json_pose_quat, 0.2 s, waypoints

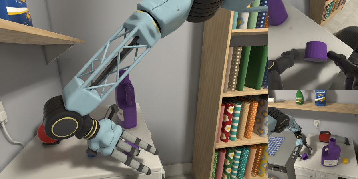R 262 698 38, 45 -55 -71, -77 -64 0, 70, tips 0 -48 176, 30 122 159, 0 46 178, -30 124 157. Camera -199 702 387, 96 -9 -28, -11 -99 -4
{"arm": {"position": [0.262, 0.698, 0.038], "rotation": [0.164, 0.837, -0.390, 0.347], "gripper": 0.070, "thumb": [0.000, -0.048, 0.176], "index": [0.030, 0.122, 0.159], "middle": [0.000, 0.046, 0.178], "ring": [-0.030, 0.124, 0.157]}}

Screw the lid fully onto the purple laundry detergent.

{"arm": {"position": [0.259, 0.699, 0.037], "rotation": [0.167, 0.834, -0.396, 0.346], "gripper": 0.065, "thumb": [0.000, -0.045, 0.176], "index": [0.030, 0.125, 0.157], "middle": [0.000, 0.042, 0.178], "ring": [-0.030, 0.125, 0.157]}}
